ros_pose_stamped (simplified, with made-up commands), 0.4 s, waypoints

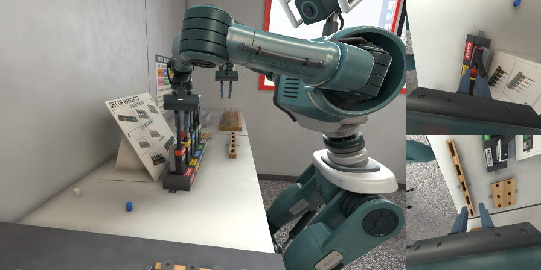R 331 -404 252, 0 0 -100, 100 -2 0, 26. L 449 43 170, -1 0 -100, 100 -2 -1, 14. Base. Camera 289 727 346, 13 -96 -26, -99 -14 2
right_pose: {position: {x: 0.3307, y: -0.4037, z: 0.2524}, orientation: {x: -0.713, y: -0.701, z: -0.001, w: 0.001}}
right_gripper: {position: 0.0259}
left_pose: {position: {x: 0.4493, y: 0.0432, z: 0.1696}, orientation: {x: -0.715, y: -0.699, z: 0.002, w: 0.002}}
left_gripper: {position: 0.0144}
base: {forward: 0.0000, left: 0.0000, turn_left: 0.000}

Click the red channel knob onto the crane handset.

right_pose: {position: {x: 0.3306, y: -0.4037, z: 0.2524}, orientation: {x: -0.713, y: -0.701, z: -0.001, w: 0.001}}
left_pose: {position: {x: 0.4522, y: 0.0476, z: 0.1652}, orientation: {x: -0.716, y: -0.698, z: 0.000, w: -0.001}}
left_gripper: {position: 0.0000}
base: {forward: 0.0002, left: 0.0001, turn_left: 0.000}
